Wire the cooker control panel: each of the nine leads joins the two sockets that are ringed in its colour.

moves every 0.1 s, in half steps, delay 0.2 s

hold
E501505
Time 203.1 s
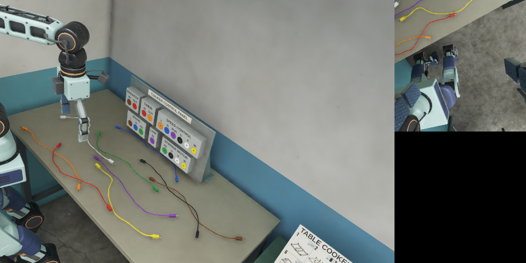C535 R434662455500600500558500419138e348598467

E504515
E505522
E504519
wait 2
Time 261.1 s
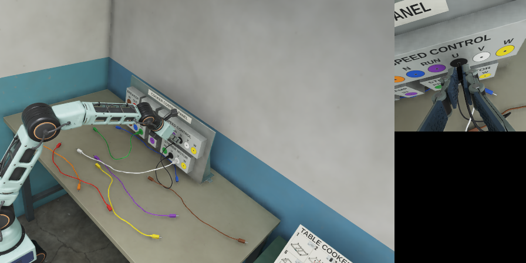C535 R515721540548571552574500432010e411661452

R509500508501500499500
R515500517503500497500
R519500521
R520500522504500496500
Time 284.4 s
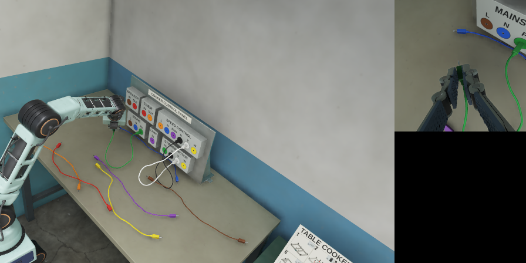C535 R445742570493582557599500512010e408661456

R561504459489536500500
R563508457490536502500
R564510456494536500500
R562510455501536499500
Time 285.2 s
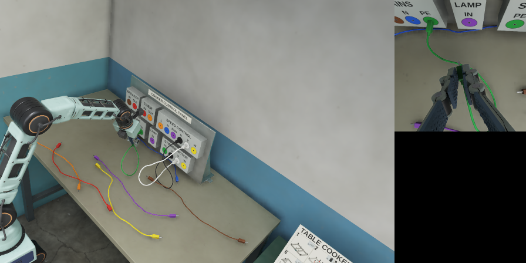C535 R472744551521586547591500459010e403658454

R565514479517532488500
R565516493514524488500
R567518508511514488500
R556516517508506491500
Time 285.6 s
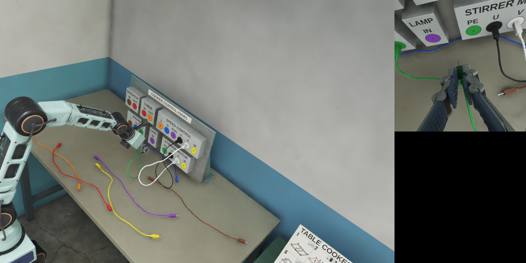C535 R485747545539577550579501438010e401657452

R540512519
R523506516
R512502511501500499500
R504502507
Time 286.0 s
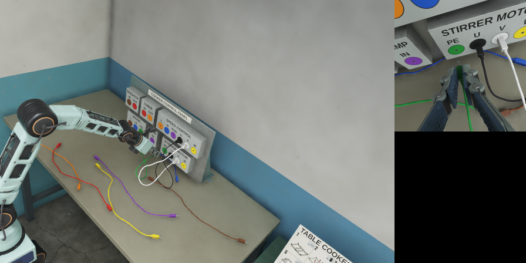C535 R497750547547571552574500433010e408661456

R503500506
hold
hold
hold
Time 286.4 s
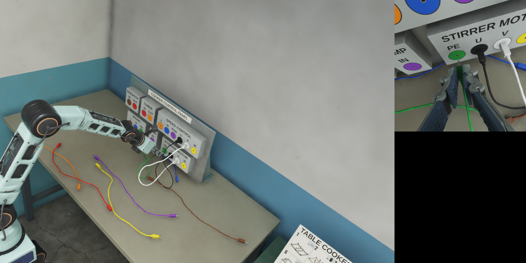C535 R499751549547571553574500433010e409662458

hold
hold
R504500504
R509500508
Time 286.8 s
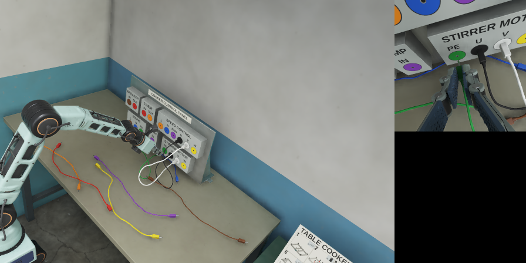C535 R499751550547571553574500433010e409662458

R510500510
R512500511
R512500511
R510500510
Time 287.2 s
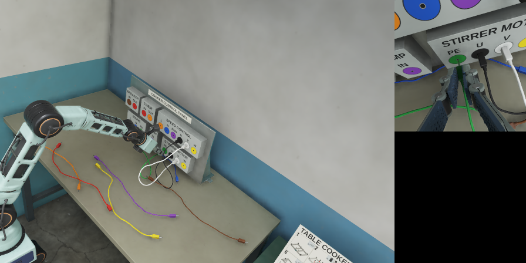C535 R500750551547571553574500433010e411663459

R507500507
hold
R504502504501502499500
hold
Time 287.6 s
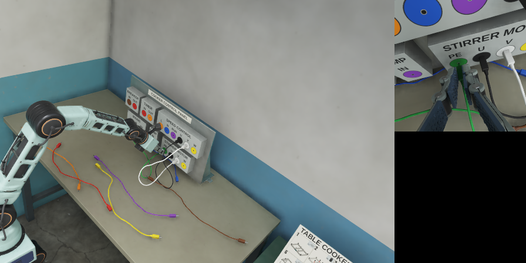C535 R501750552547571552574500433010e412664460

hold
R510500510
R517500517501500499500
R520502522503500497500
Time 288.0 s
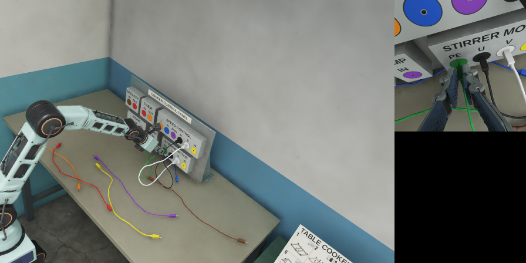C535 R501750553547571552574500433010e411664461

R523502525
R522504523503500494500
hold
R519504521506500494500
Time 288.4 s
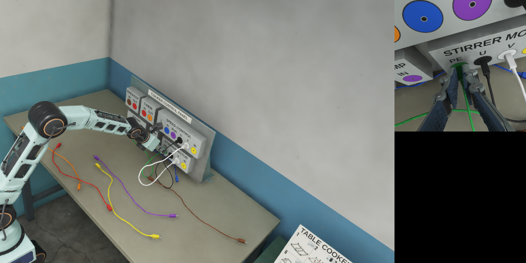C535 R503750554546572552574500433010e413665462

hold
hold
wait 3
R519506521508500491500
hold
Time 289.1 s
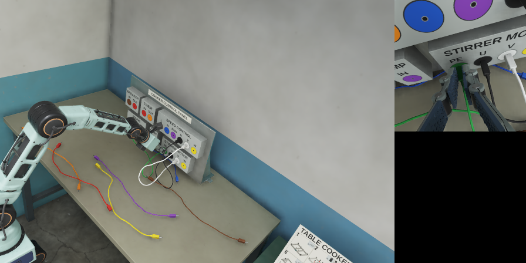C535 R503750554547572552574500433010e413665463

R519506521508500494500
hold
hold
R512504511503500497500
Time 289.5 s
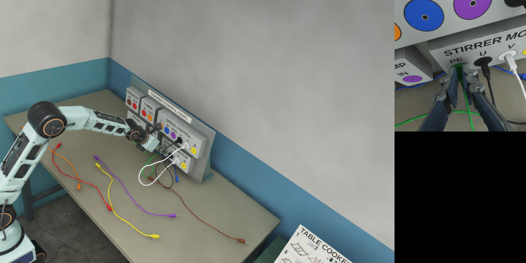C535 R503750554548570553574500433010e413665462

R504502504501500499516
R503500503
R500502500
hold
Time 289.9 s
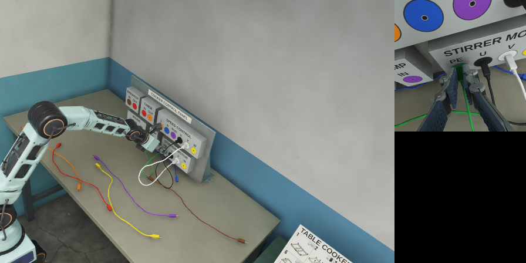C535 R503750555548569553574500433014e413665461

hold
hold
R494492492
R484480482
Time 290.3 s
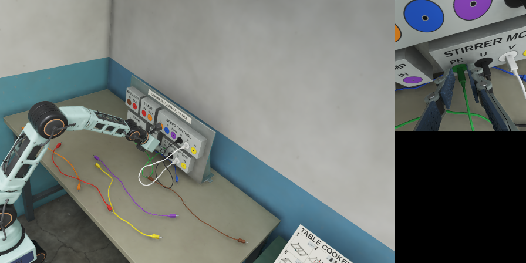C535 R503750555548569554574500433026e413665461

R467466465496498504500
R456462453489492509500
R461468454485482510500
R468482464482472513500
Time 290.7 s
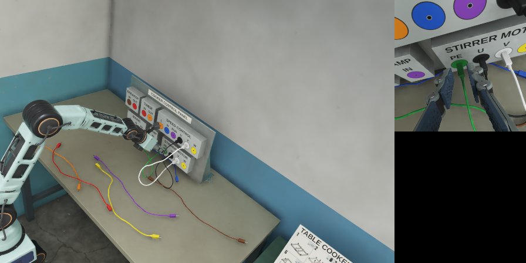C535 R499747550548570553574500433026e409661457

R472492471482468513500
R471494472482466513500
R467496474485466510500
R464500474492464506500
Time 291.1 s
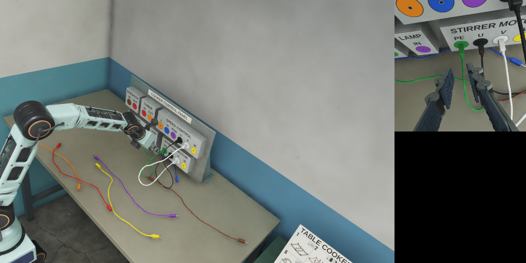C535 R492742542532580551585499447026e407659450

R457500478500464500500
R456502483507464498500
R452504487513462498500
R453504491514462500500
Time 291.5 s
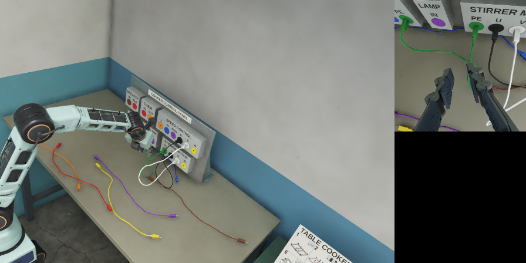C535 R484741536516584552596500471026e408658446

R453504497514464500500
R453506500514464500500
R452508501513462501500
R453508505511462503500
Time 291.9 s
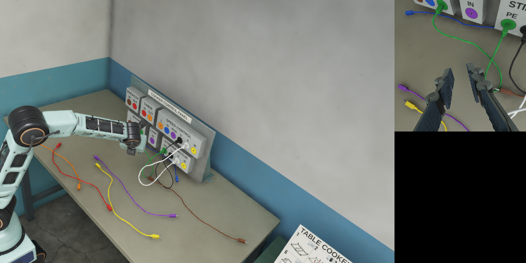C535 R473742534501578562600500499026e407657440

R455508507511464503500
R454508508509462503500
R452508510504462501500
R452510513501462501500
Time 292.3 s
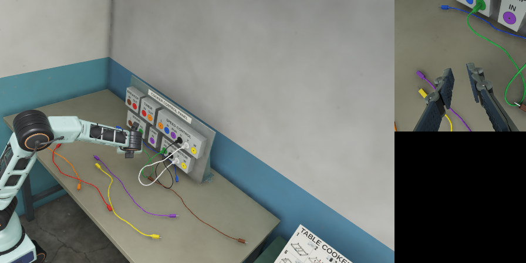C535 R463743535482572567597500526026e412659438

R452508513501462501500
R451508514500460500500
R454508514500462500500
R454508514499462501500
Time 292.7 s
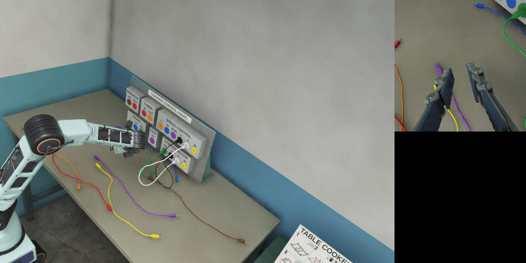C535 R453745537463570561585500553026e419662440

R459508511499468501500
R462506511500474500500
R469504509501482499500
R476504508500488500500
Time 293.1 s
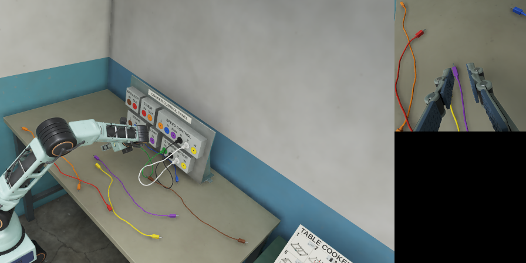C535 R443747540447570548567500574026e425667445

R482502505500492500500
R487502505
R493500502
R496500502
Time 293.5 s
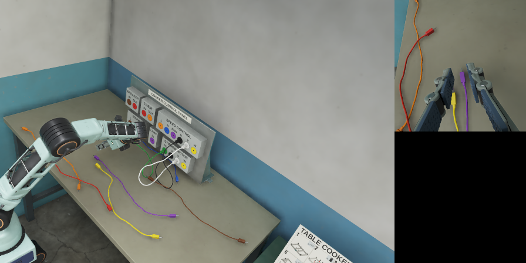C535 R437748542443571542559500581026e426668447

hold
hold
hold
R497510500
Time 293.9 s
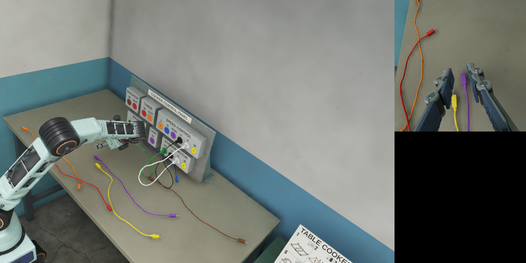C535 R436748542443571542559499581026e426668447

R494524500
R492544503
R489558506500502500500
R489558506
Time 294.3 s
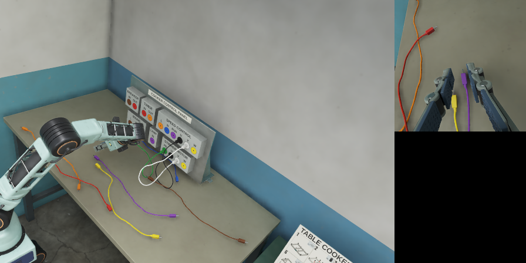C535 R435751542443571542559499581026e426668447

R493548502
R497534500499502499500
R497524500
R499516501
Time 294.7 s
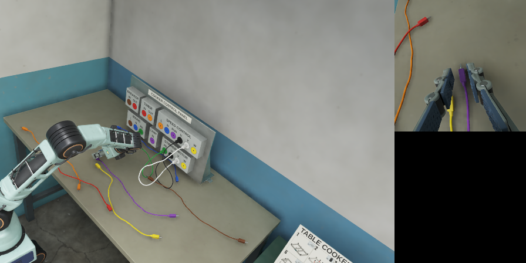C535 R433763543443570542560500580026e430671449

R500510500500500500500
R501506499
hold
hold
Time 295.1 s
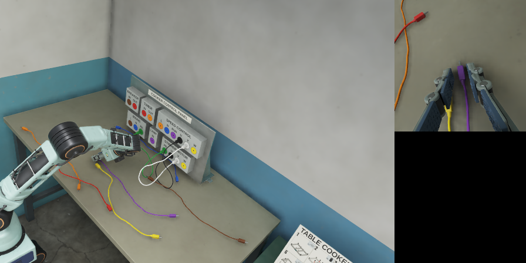C535 R433766543443571542560500580026e431672450

hold
R500500500500500500474
hold
hold
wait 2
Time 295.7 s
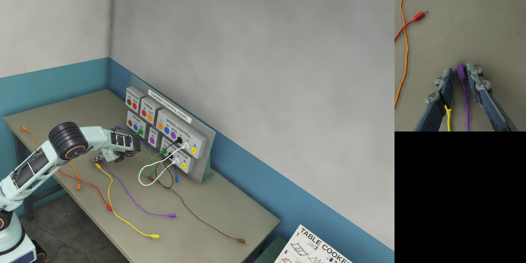C535 R433766543444571542560500580021e432672450

hold
hold
hold
R500494500
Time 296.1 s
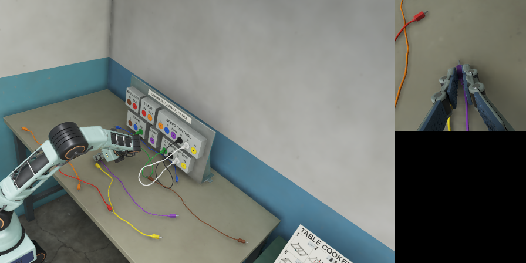C535 R433766543443571542560500580010e432672450

R500482500
R501466501500504500500
R507450501500510500500
R511450500500520500500
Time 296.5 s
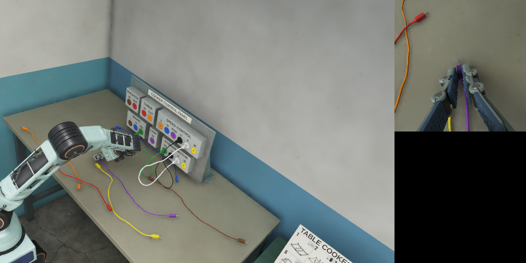C535 R433765543444571542560500580010e431672449

R516460498500530500500
R518472498499534499500
R520478499496536496500
R521480501491536495500
